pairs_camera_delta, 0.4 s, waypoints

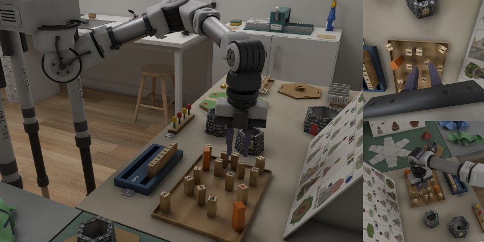R 131 68 813, -1 90 43, 98 8 -16, 26. Camera 495, 0 -90 -43

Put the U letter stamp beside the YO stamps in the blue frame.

position x=+12 y=+19 z=+10 rotation rx=+0.0 ry=-10.2 rz=-5.2
